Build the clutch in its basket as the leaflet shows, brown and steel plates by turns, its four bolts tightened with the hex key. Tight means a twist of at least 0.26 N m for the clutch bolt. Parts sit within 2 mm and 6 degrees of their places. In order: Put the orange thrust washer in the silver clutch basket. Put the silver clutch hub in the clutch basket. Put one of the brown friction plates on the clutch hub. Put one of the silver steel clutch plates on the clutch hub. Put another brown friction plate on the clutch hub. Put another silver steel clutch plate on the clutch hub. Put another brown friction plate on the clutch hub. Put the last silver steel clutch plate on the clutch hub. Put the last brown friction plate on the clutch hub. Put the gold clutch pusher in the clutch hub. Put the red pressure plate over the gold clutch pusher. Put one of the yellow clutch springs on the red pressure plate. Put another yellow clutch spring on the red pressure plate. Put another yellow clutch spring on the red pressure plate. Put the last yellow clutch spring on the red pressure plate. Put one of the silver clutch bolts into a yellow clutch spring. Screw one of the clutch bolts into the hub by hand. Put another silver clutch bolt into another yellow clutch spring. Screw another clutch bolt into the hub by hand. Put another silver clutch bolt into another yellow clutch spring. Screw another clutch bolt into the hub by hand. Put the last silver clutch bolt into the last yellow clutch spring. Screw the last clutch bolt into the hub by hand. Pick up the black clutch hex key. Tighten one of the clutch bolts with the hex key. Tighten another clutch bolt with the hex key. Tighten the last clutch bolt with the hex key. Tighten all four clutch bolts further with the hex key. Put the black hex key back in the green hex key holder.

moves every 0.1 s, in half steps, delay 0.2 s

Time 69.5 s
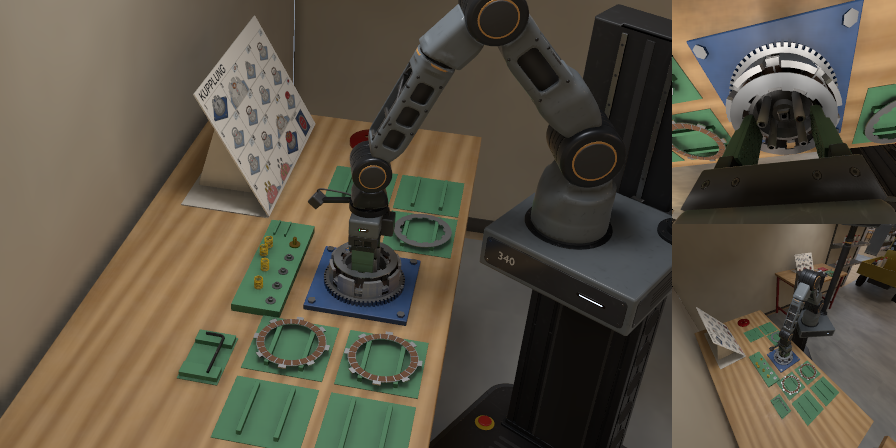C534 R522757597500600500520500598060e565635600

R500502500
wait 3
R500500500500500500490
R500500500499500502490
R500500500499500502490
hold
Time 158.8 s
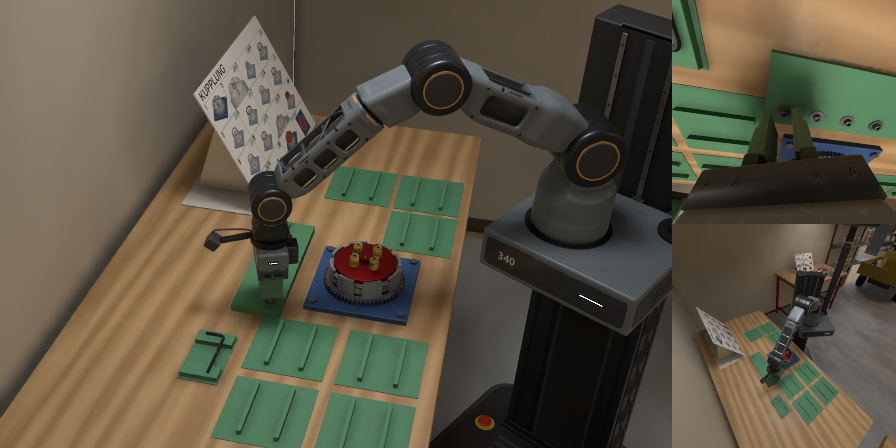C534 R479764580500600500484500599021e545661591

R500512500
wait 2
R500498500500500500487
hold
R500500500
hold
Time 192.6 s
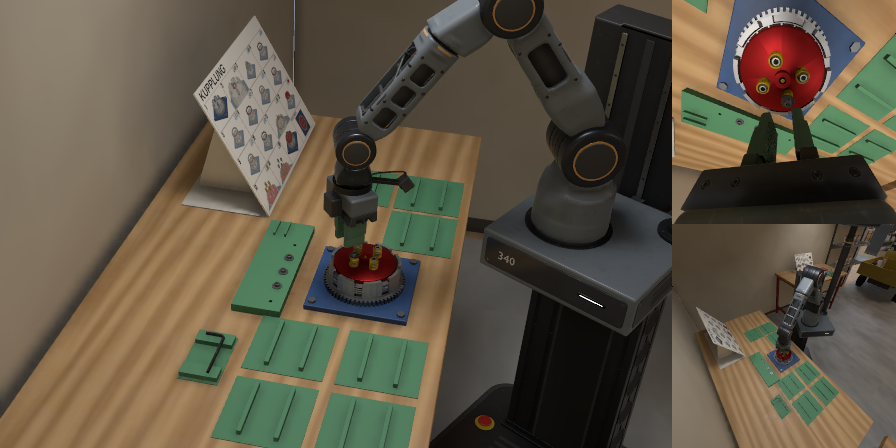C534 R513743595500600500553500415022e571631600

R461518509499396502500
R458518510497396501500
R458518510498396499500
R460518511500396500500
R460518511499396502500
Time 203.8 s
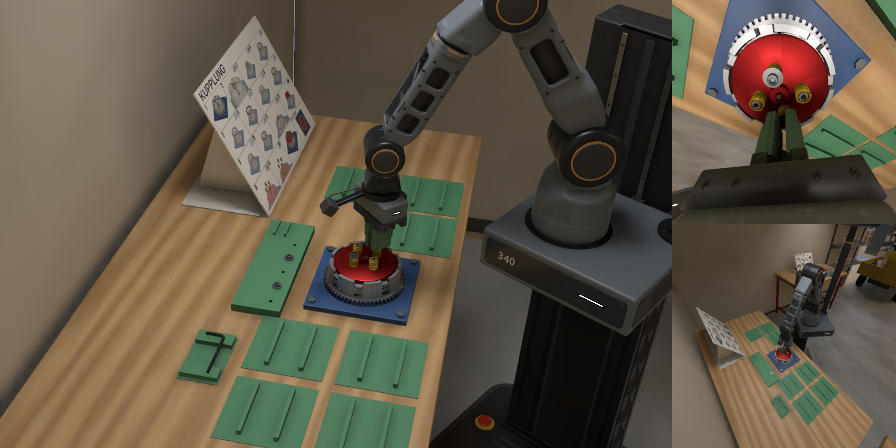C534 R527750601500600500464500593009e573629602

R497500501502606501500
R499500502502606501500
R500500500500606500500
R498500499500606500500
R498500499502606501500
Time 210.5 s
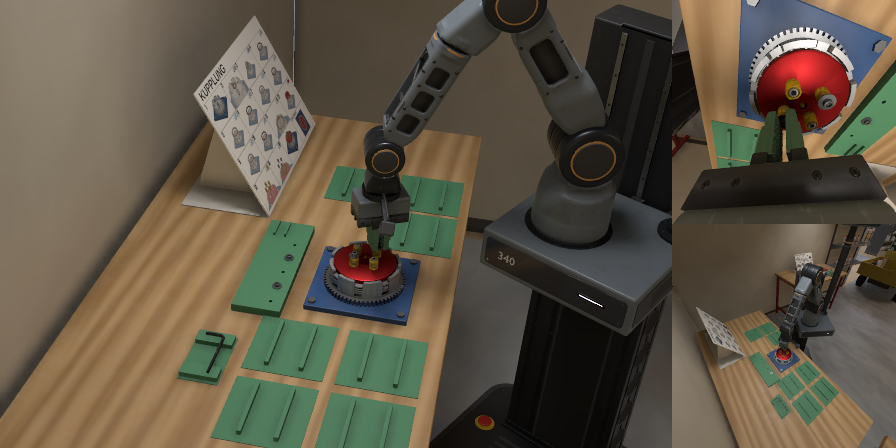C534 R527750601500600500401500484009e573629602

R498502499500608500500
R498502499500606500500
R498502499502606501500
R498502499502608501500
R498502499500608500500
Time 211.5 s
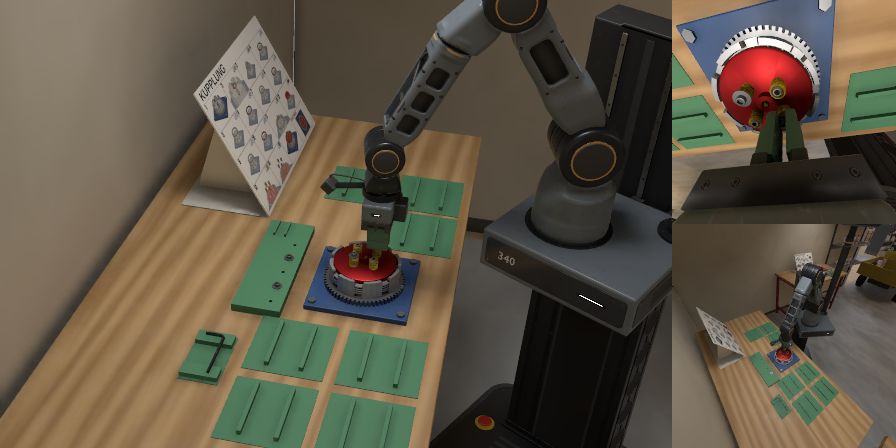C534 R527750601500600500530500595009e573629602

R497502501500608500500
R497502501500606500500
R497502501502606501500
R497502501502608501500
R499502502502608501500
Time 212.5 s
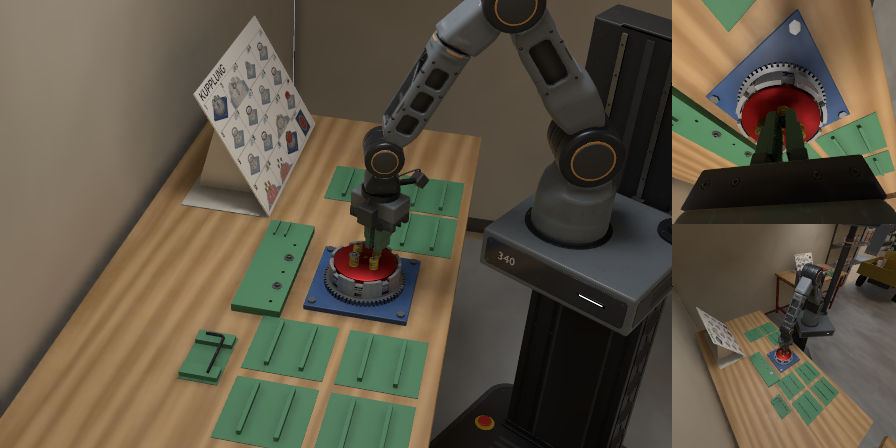C534 R527751601500600500565500424009e573629602

R500502500502548501500
hold
R500500500500502500500
R500500500500494500500
R500500500500466500500
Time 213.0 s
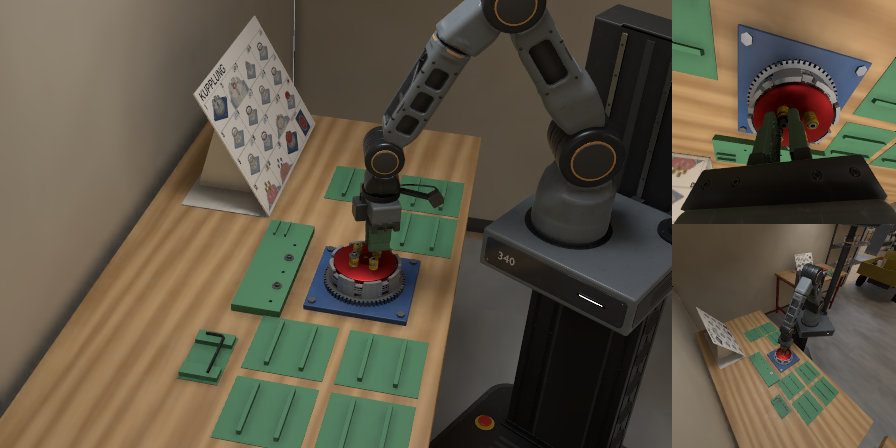C534 R527751601500600500522500402014e573629602

R500498500500434500500
R500498500498410499500
R500500500498398499500
R500500500500394500500
R500500500500392500500
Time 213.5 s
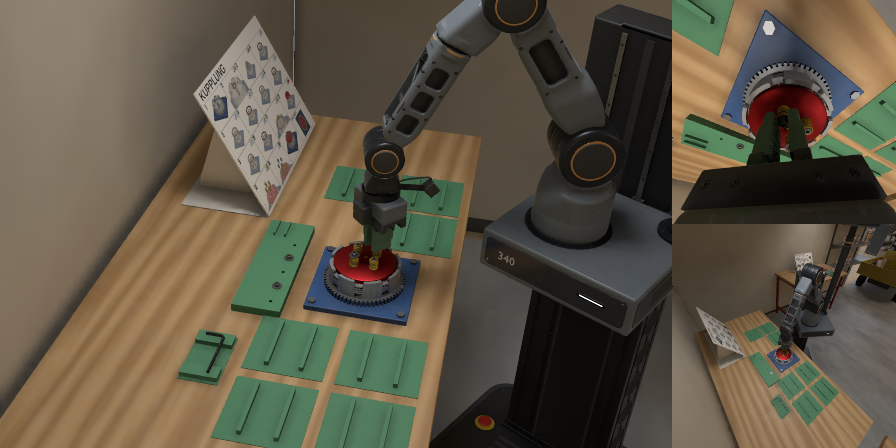C534 R527750601500600500561500421014e573629602

R500500500498392499500
R500500500498394499500
R500500500500394500500
R500500500500392500500
R500500500498392499500
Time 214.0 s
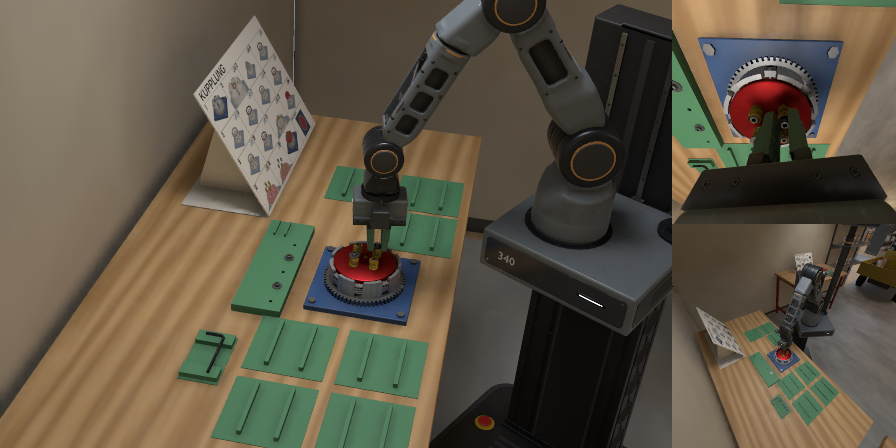C534 R527750601500600500598500520014e573629602

R500500500498394499500
R500500500500394500500
R500500500500392500500
R500500500498392499500
R500500500498394499500
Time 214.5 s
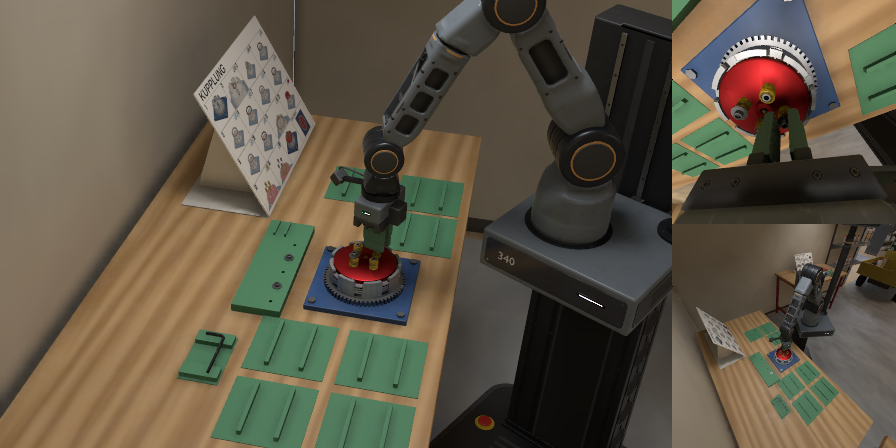C534 R527750601500600500534500594014e573629602

R500500500500394500500
R500500500499392502500
R500500500498392499500
R500500500500394500500
R500500500500394500500
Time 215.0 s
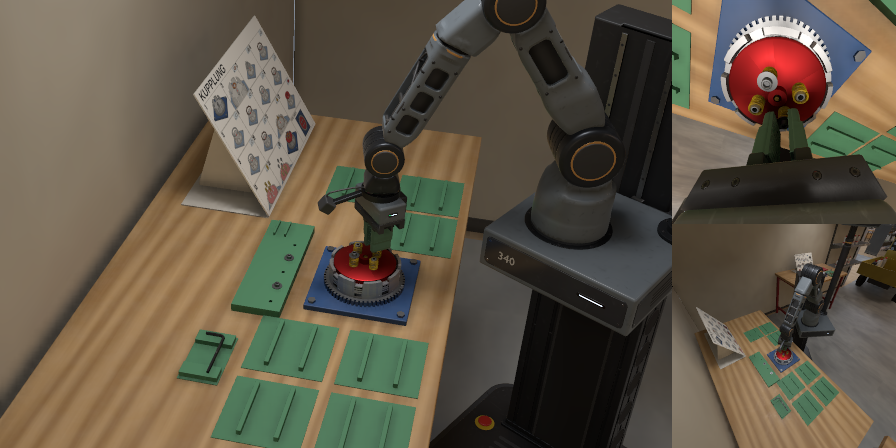C534 R527750601500600500438500579014e573629602

R502500501500392500500
R500500500498392499500
R500500500498394499500
R500500500500394500500
R500500500499392502500
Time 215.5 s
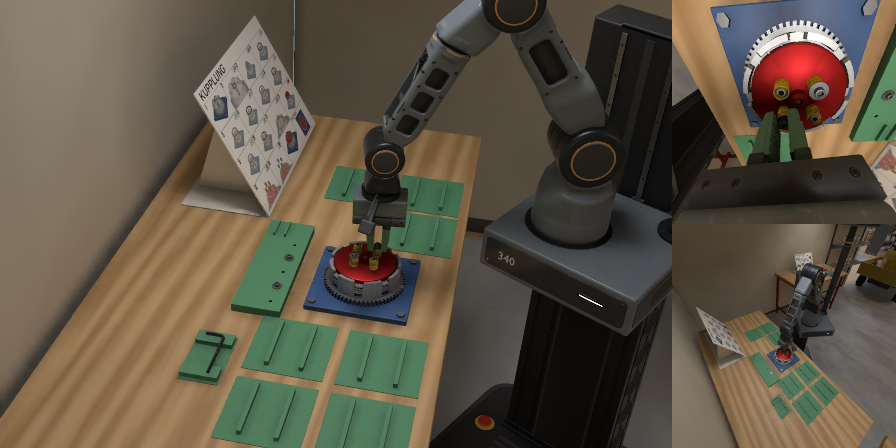C534 R527751601500600500401500489014e573629602

R500500500500392500500
R500500500500396500500
R500500500498404499500
R500500500498420499500
R500500500500452500500
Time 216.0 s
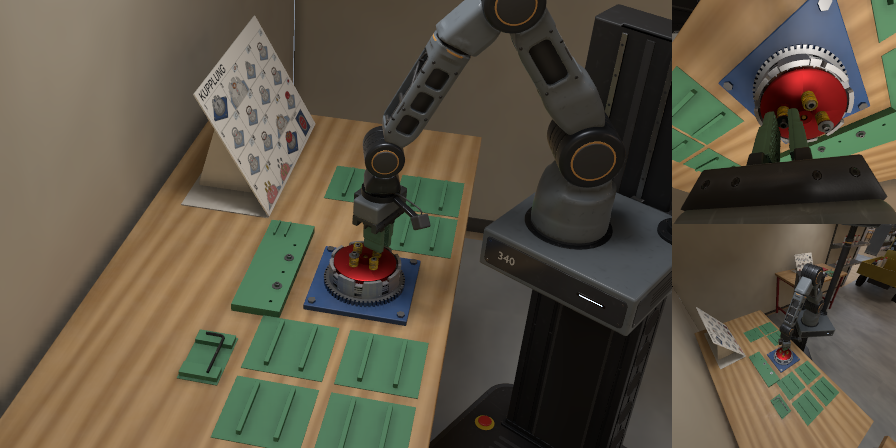C534 R527751601500600500456500410014e573629602

hold
R500500500
R500500500500500500494
hold
hold
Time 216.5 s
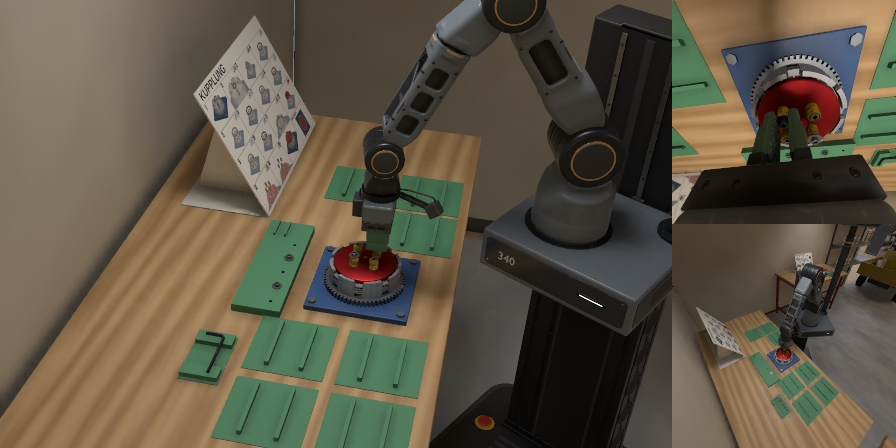C534 R527751601500600500484500401014e573629602

hold
hold
hold
R500500500500534500497
R500500500500570500500
R500500500500592500500
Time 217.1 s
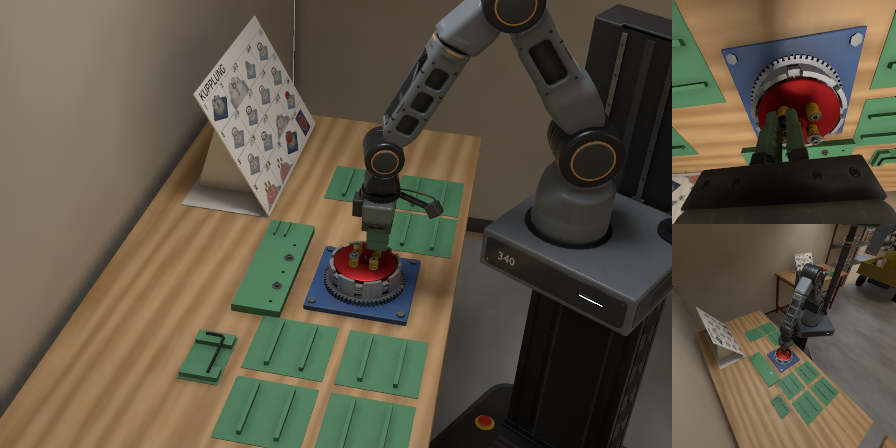C534 R527751601500600500481500402009e573629602

R500500500502602501500
R500500500502606501500
R500500500500608500500
R500500500500608500500
R498500499500606500500
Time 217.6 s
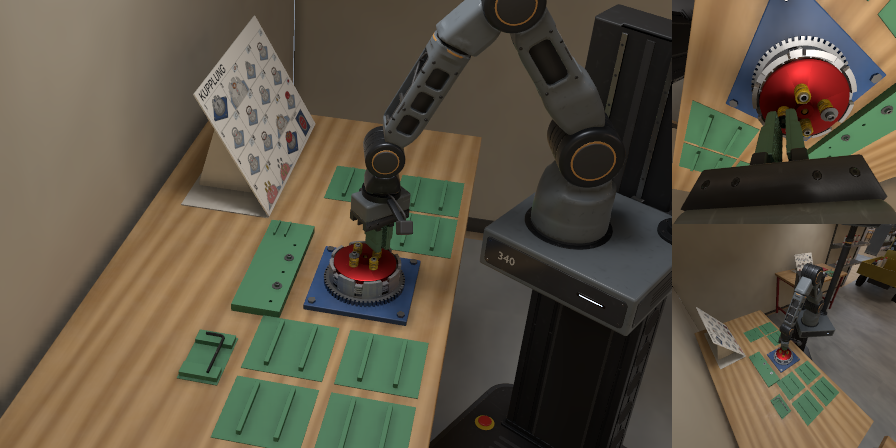C534 R527751601500600500411500455009e573629602

R498500499500606500500
R498500499500608500500
R498500499502608501500
R498500499502608501500
R498500499500606500500
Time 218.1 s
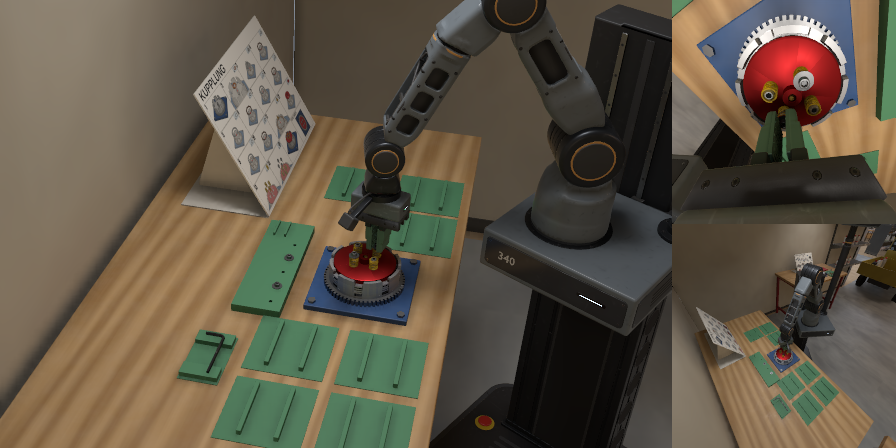C534 R527751601500600500421500561009e573629602

R498502499500606500500
R498502499500608500500
R498502499500608500500
R498502499500608500500
R497502501500608500500
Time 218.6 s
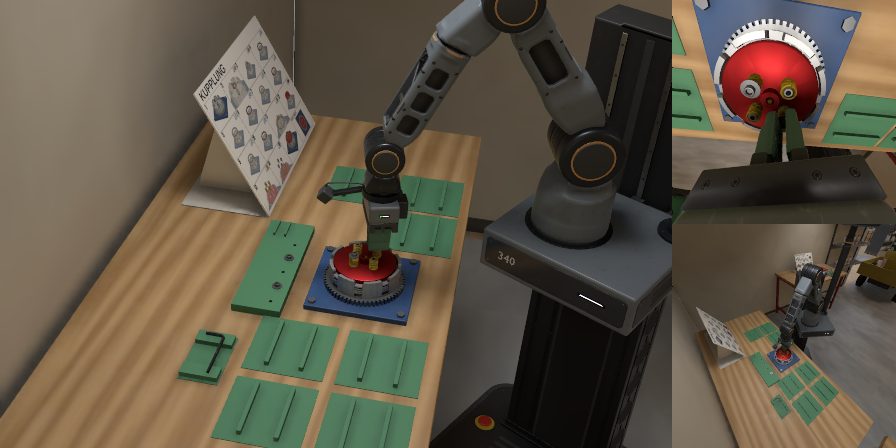C534 R527751601500600500500500600009e573629602

R497502501500606500500
R497502501502606501500
R497502501502608501500
R498502499500608500500
R498502499500606500500
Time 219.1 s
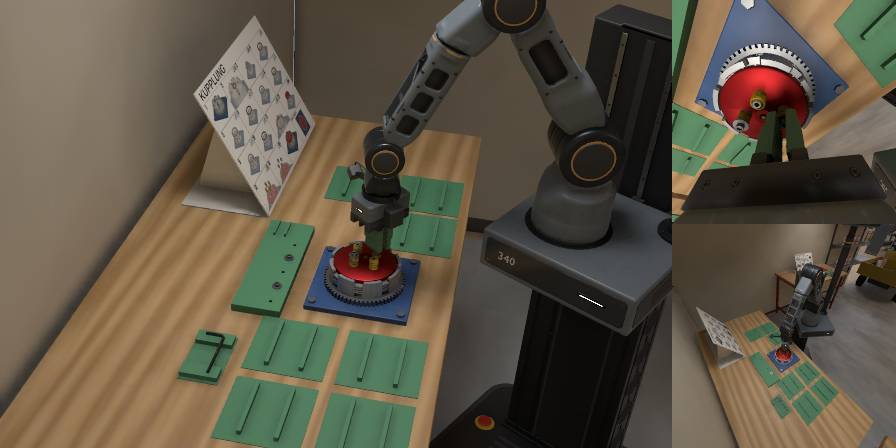C534 R527751601500600500590500544009e573629602

R499502502502606501500
R499502502502608501500
R500502500500608500500
R500500500500608500500
R500502500502606501500
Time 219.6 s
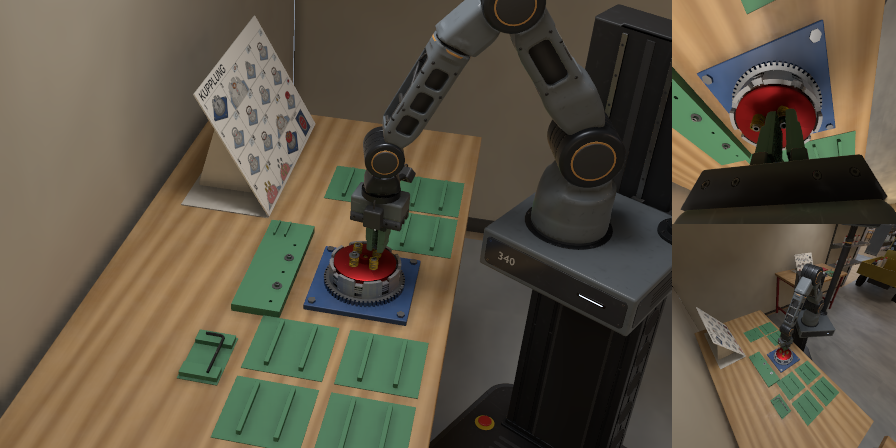C534 R527751601500600500589500455009e572629602

R500502500502596501500
R500500500500580500505
R500500500500546500500
R500500500500516500500
hold
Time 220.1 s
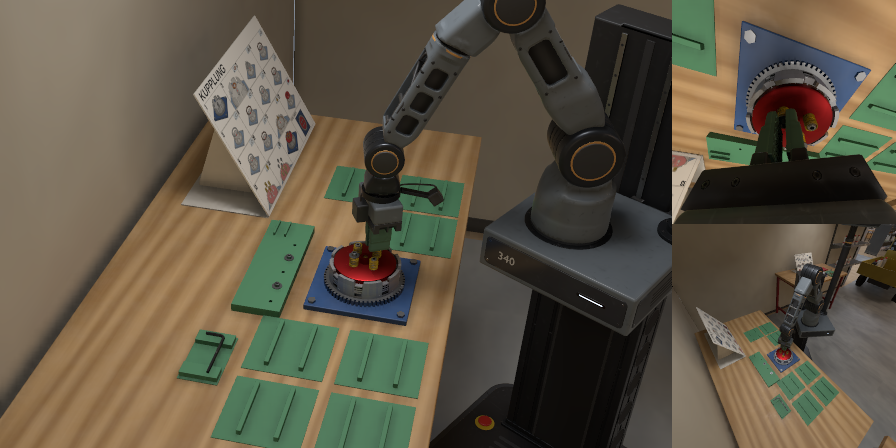C534 R527751601500600500524500403009e573629602

R499500502500494500500
R500500500500464500500
R500500500500434500500
R500500500500410500500
R500498500500398500500
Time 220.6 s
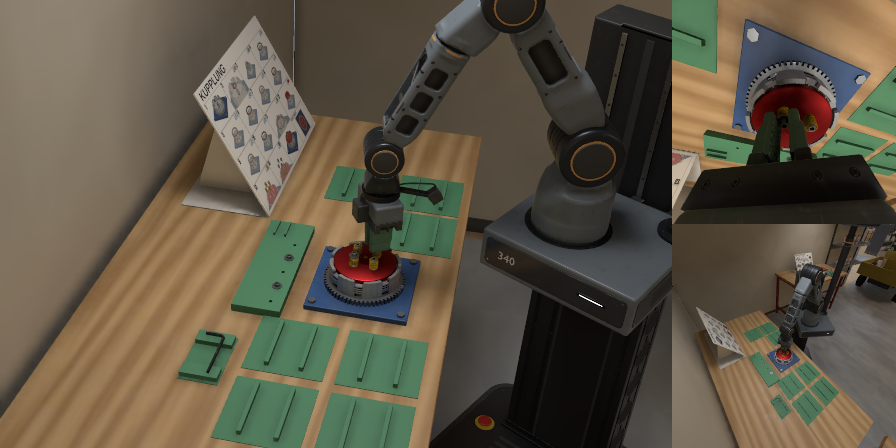C534 R527751601500600500539500408014e572629602

R500498500500394500500
R500500500500394500500
R500500500498392499500
R500500500498392499500
R500500500500394500500
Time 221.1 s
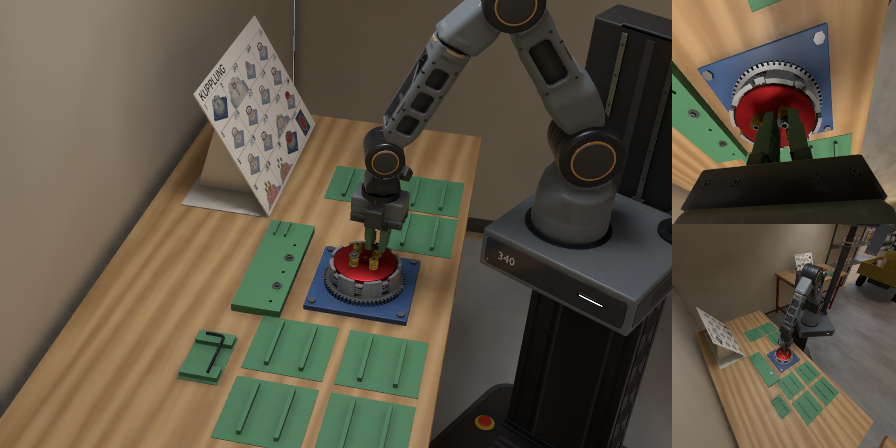C534 R527751601500600500599500490014e573629602

R500500500500394500500
R500500500498392499500
R500500500498392499500
R500500500500394500500
R500500500500394500500
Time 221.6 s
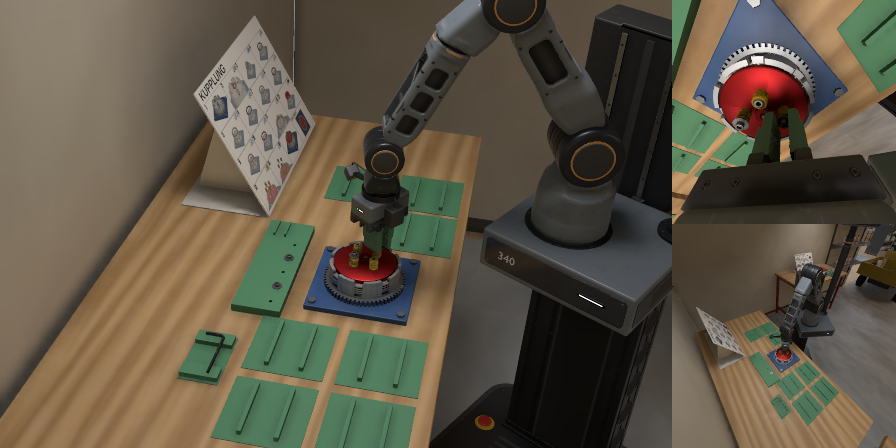C534 R527751601500600500569500573014e573629602

R500500500500392500500
R500500500498392499500
R500500500498394499500
R500500500500394500500
R500500500500392500500
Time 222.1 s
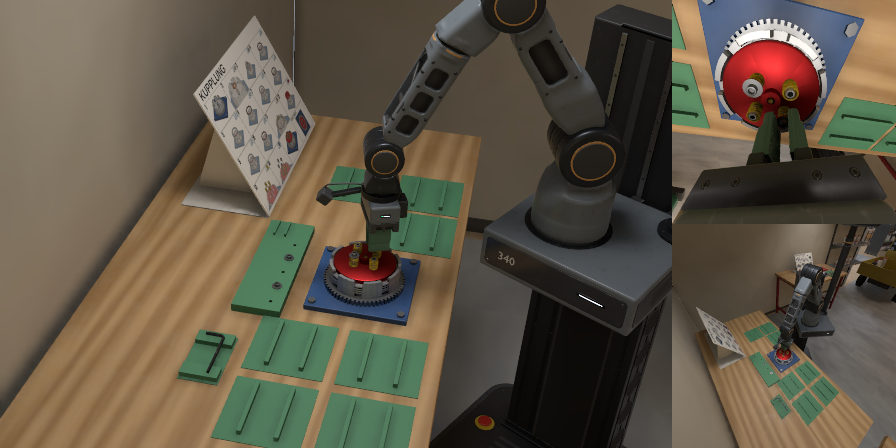C534 R527751601500600500465500594014e573629602

R500500500500392500500
R500500500500394500500
R500500500498394499500
R500500500498392499500
R500500500500392500500
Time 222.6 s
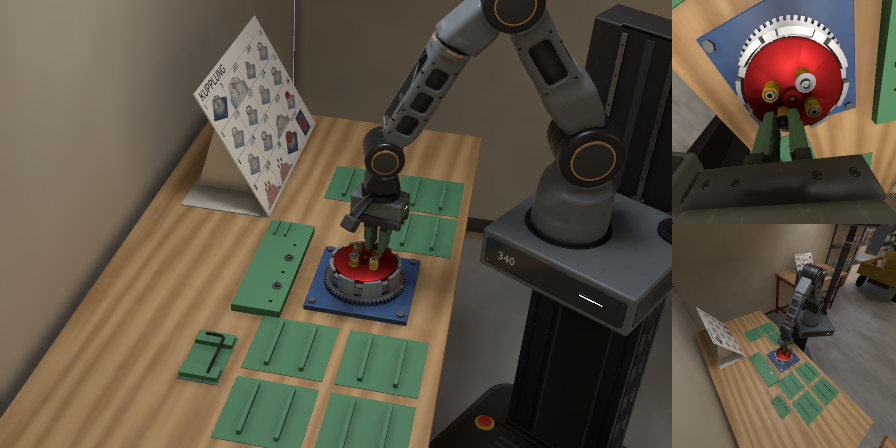C534 R527751601500600500404500529014e573629602

R500500500500394500500
R500500500498394499500
R500500500498392499500
R500500500499394502500
R500500500499404502500
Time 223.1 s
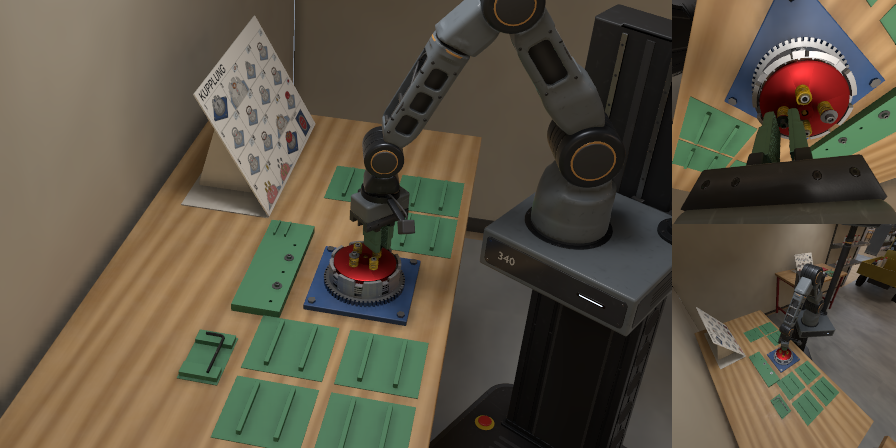C534 R527751601500600500432500427014e572629602

R500502500500420500500
R500502500500454500500
R500500500500484500500
hold
R500500500500500500494
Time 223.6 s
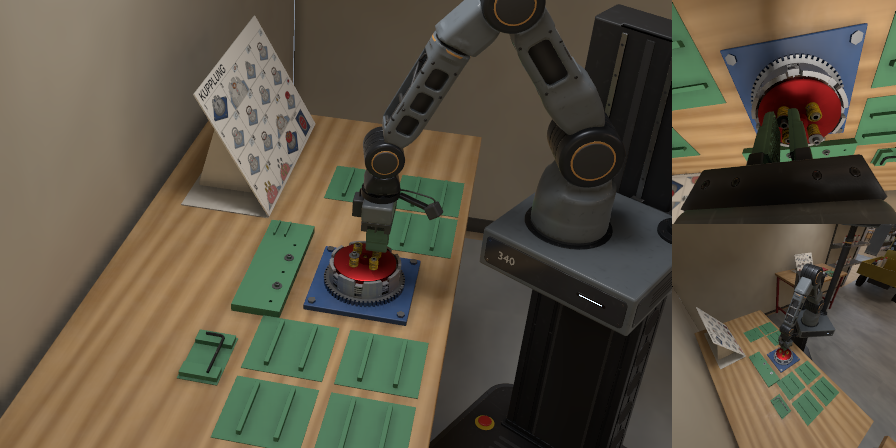C534 R527751601500600500483500401014e572629602

hold
hold
hold
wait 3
R500500500500500500497
hold
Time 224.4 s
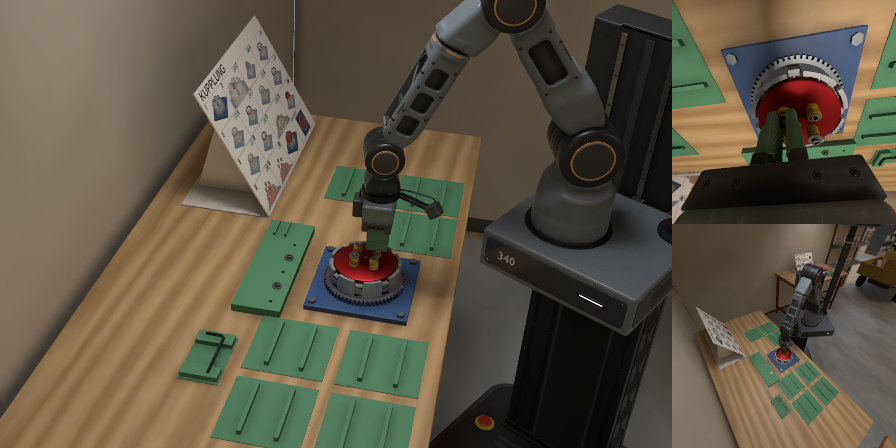C534 R527751601500600500484500401009e573629602

hold
R500500500500534500500
R500500500500570500500
R500500500500592500500
R500500500500602500500
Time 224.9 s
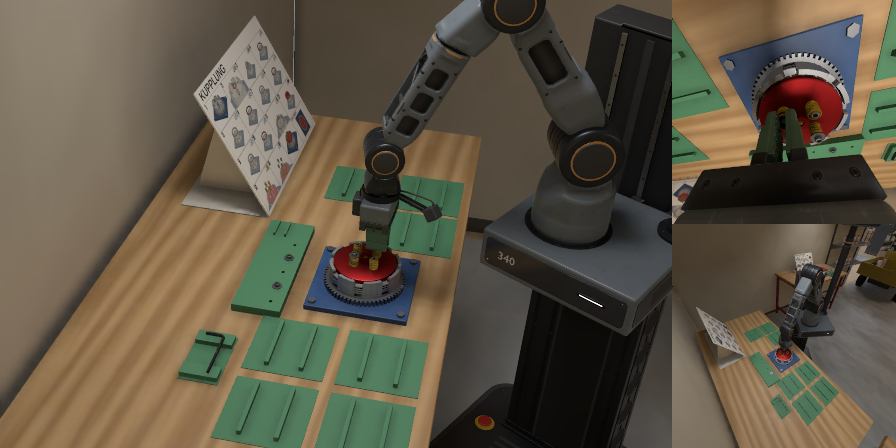C534 R527751601500600500459500409008e572629602

R500500500500606500500
R500500500500606500500
R498500499500608500500
R498500499502608501500
R498500499502606501500
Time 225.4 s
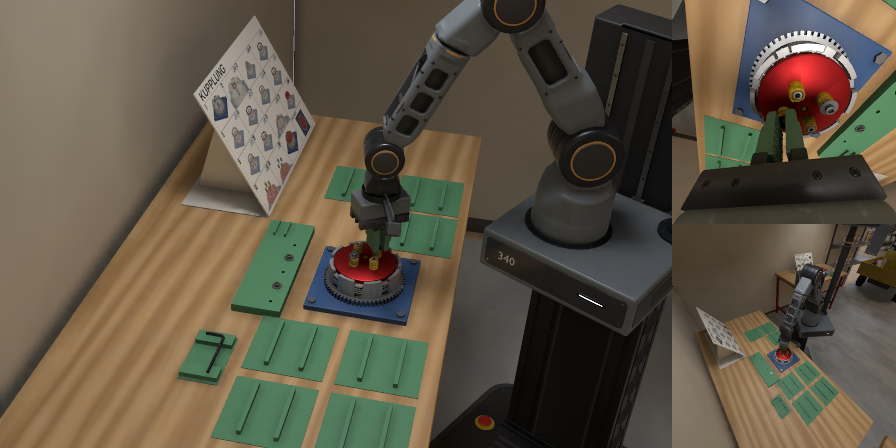C534 R527751601500600500401500485008e572629602

R498500499500606500500
R498500499500608500500
R498502499500608500500
R498502499500606500500
R498502499500606500500
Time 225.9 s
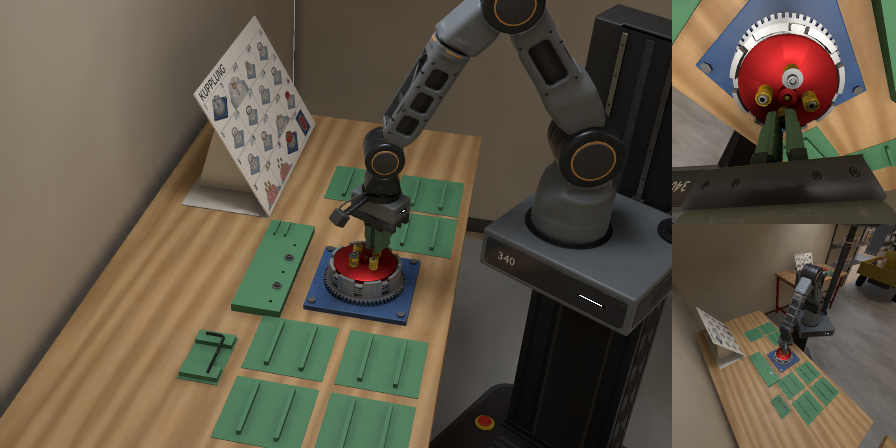C534 R527751601500600500435500576008e572629602

R498502499502608501500
R498502499502608501500
R498502499500606500500
R497502501500606500500
R497502501500608500500
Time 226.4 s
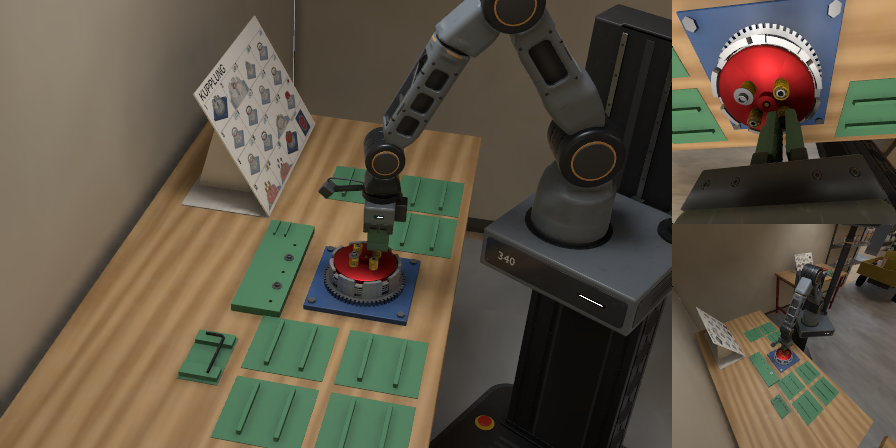C534 R527751601500600500520500598008e572629602

R497502501502608501500
R498502499502608501500
R498502499502608501500
R497502501500608500500
R499502502500608500500
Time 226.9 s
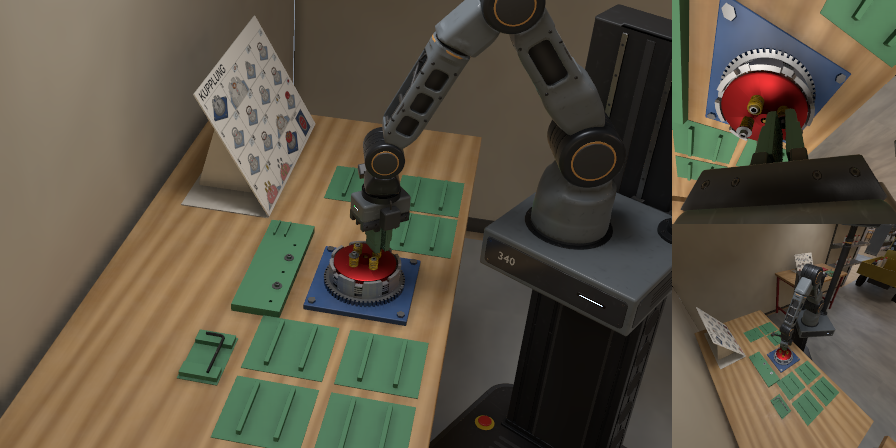C534 R527751601500600500597500525008e572629602

R499502502502608501500
R499502502502608501506
R498502499502608501500
R498502499500606500500
R500502500500596500500
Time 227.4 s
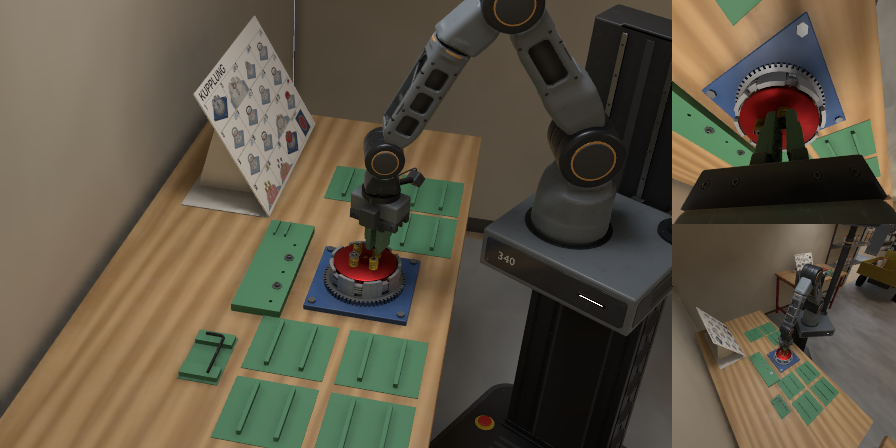C534 R527751601500600500572500430009e572629602

R500502500500580500500
R502502501503548499500
hold
R502502501500502500500
hold
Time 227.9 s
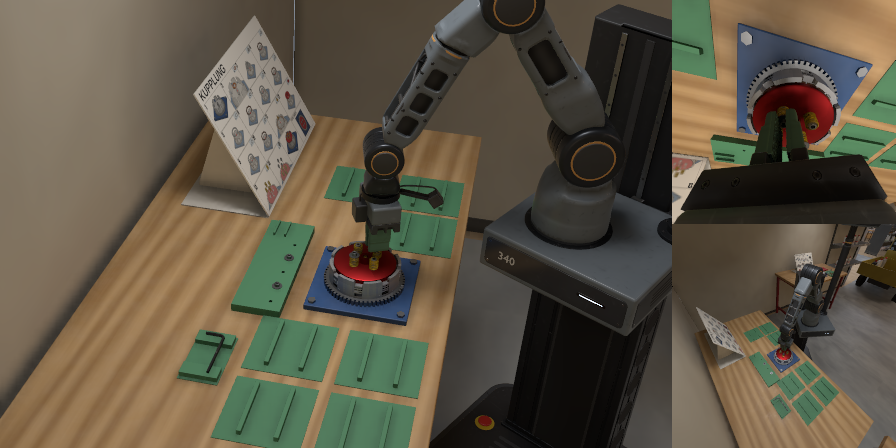C534 R527751601500600500522500402009e572630602

hold
hold
R500502500500500500513
hold
hold
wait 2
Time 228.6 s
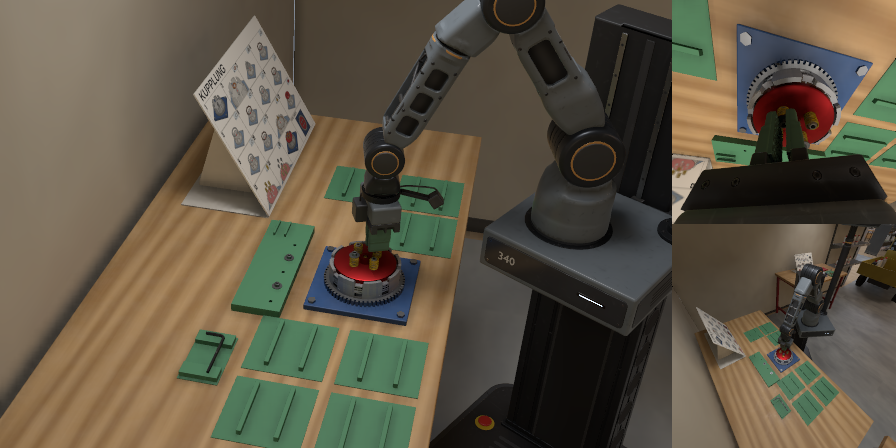C534 R527751601499600500521500402017e572629602

hold
R500488500
R500468500
R493456502500488500500
R481452506500466500500
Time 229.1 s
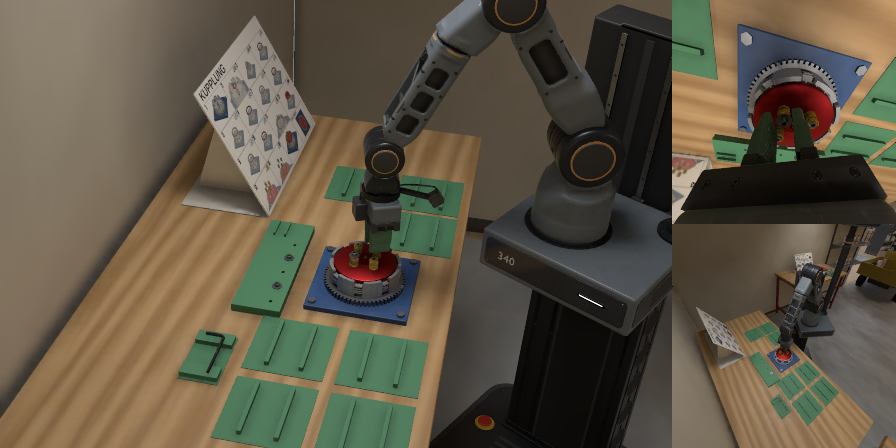C534 R527748601499600500522500402022e575628602

R467466509500440500500
R457492512500414500500
R450510514501398498500
R447518517498392499500
R447518517498392499500
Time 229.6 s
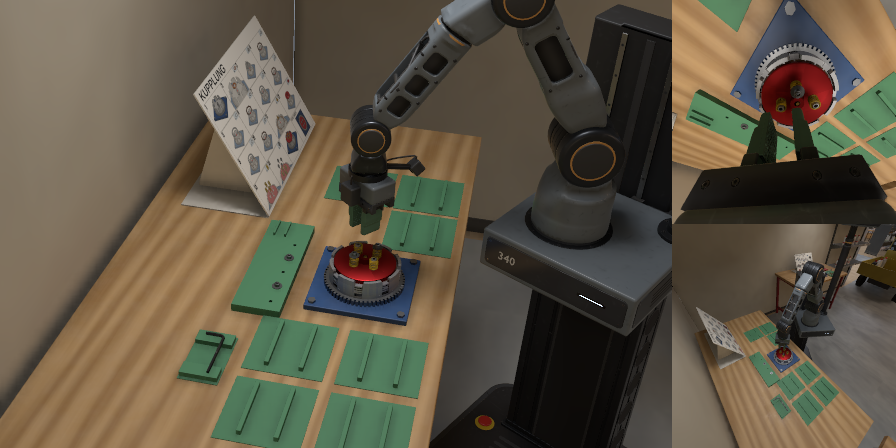C534 R518742604500600500575500434022e574629603

R447518517500392500500
R446518514499392502500
R446518514499392502500
R447518517499392502500
R447518517500392500500
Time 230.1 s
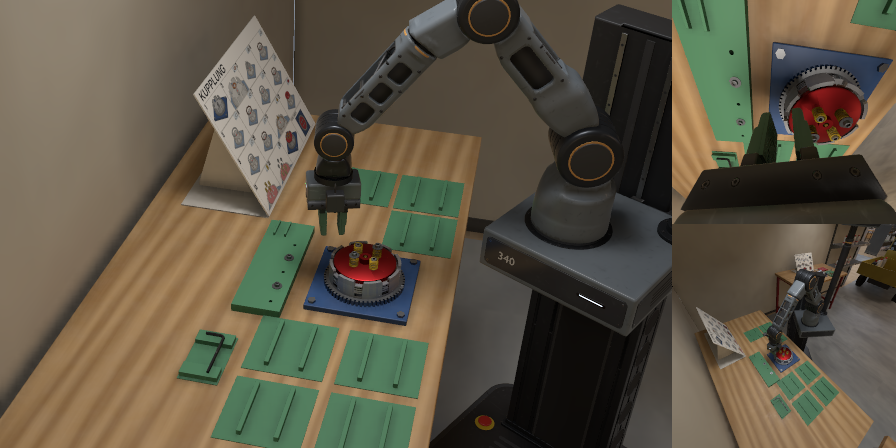C534 R505747608500600500598500520022e564635605

R448518515500392500500
R446518514499394502500
R455526513500406500500
R466536511500428500500
R478542507500456500500
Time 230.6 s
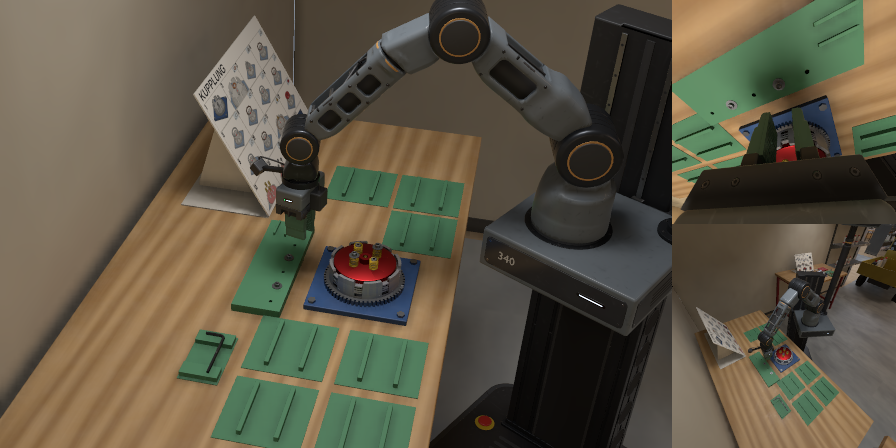C534 R489753612500600500528500596022e553647608

R490542503499482502500
R498530499
R501514498
hold
R500500500
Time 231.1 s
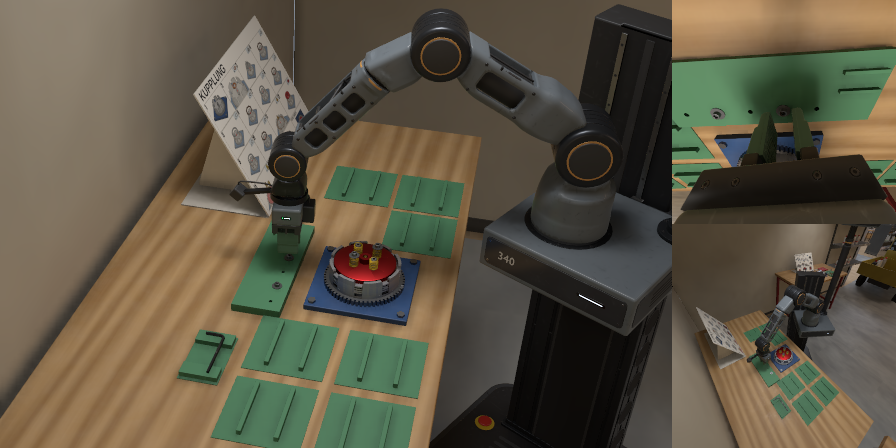C534 R486762613500600500508500600022e548654608

hold
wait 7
R500510500
R503522499501500498500
R502524501
R500520500
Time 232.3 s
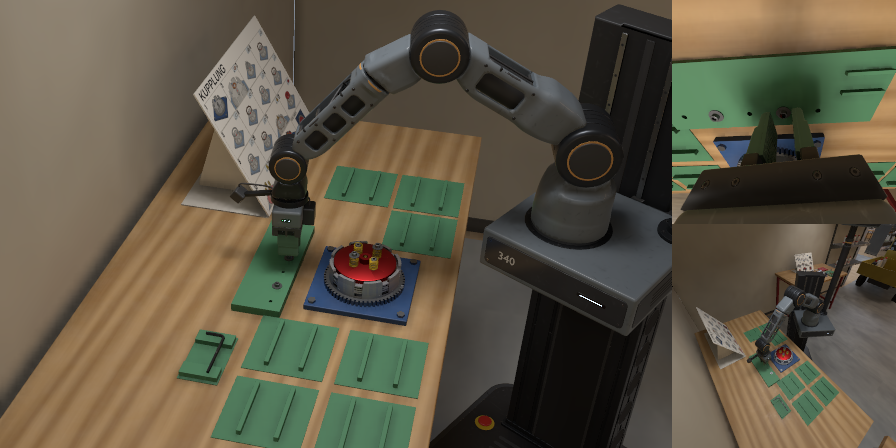C534 R486764613500600500508500600022e547656608

R500512500
hold
hold
R500500500500500500486
hold
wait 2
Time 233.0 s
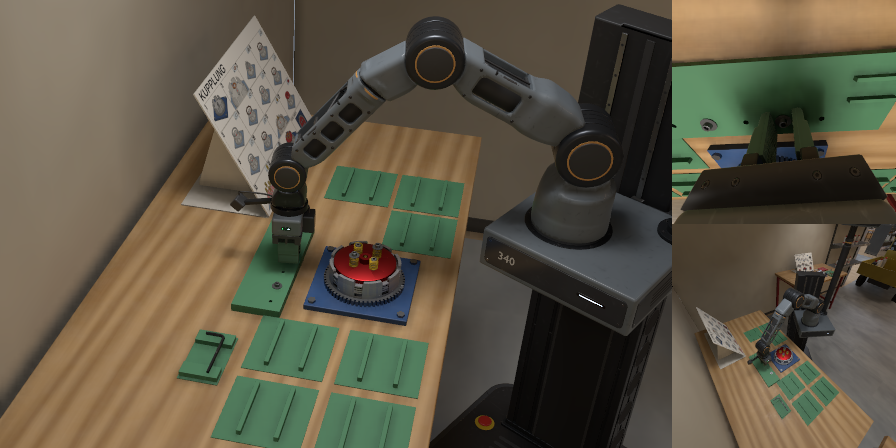C534 R486767613500600500508500600022e546657608

hold
hold
hold
R500500500500500500497
hold
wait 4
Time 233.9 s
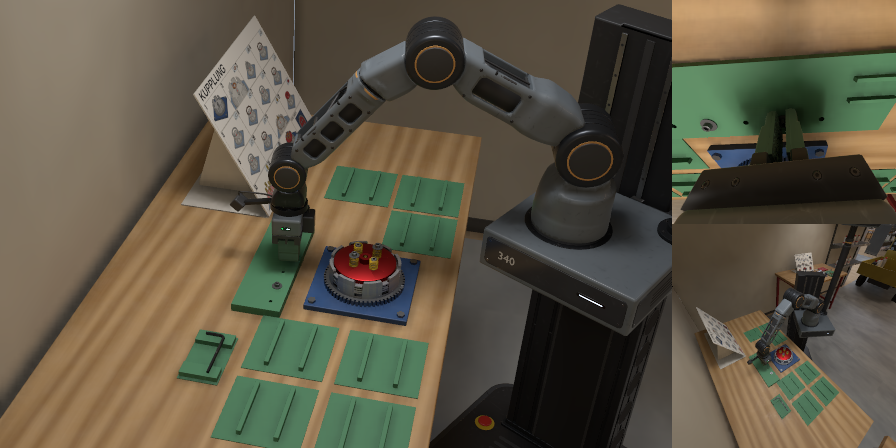C534 R486767613500600500508500600009e546658608

hold
R500478500
R503454499500498500500
R508432496500492500500
R514424490500478500500
R524440485498444499500
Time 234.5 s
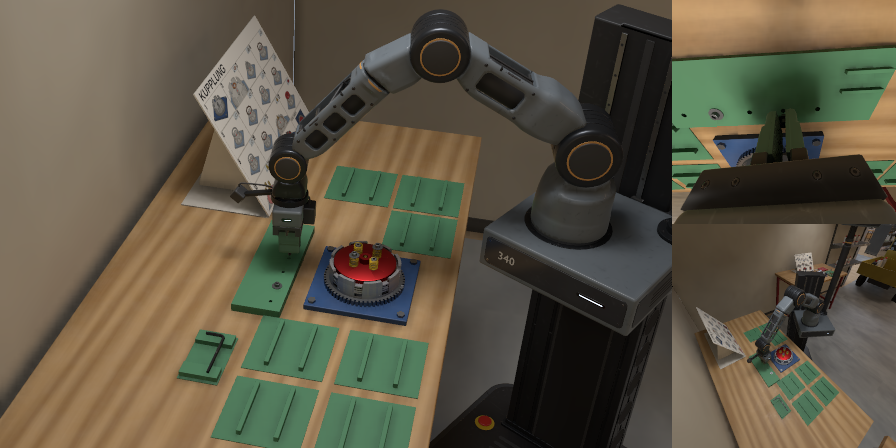C534 R487758613500600500505500600008e550652608

R537462481498410499500
R542474477500394500500
R548476475500390500500
R548478475498390499500
R548478475498390499500
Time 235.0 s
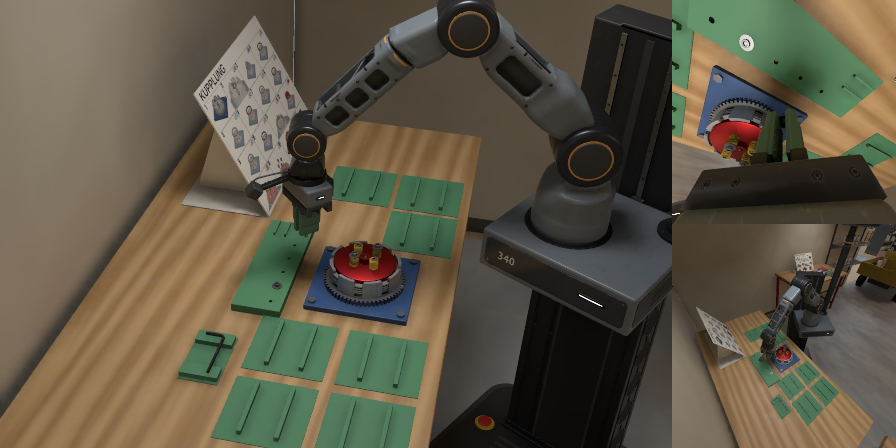C534 R497747607500600500432500573008e560640605

R548478475500390500500
R548478473500390500500
R548478475499390497500
R548478475499390497500
R548478475498390499500
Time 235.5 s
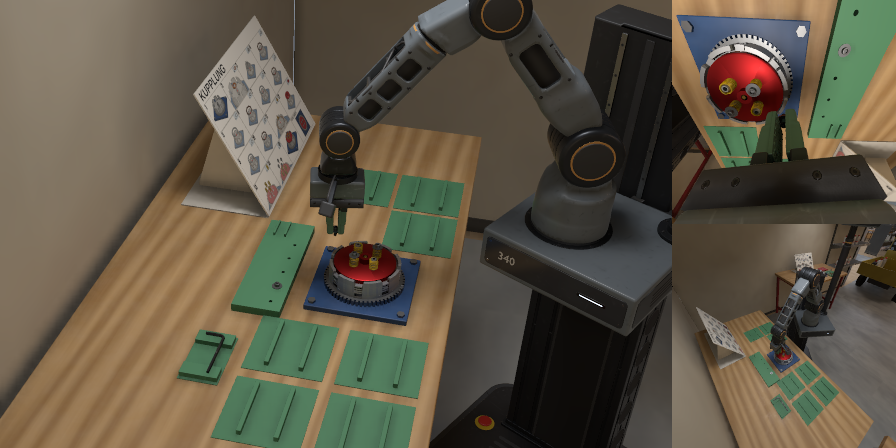C534 R509741601500600500401500488008e568632602

R548478475498392499500
R546480474500392500500
R542488477500398500500
R531514484498426499500
R519540490498458499500
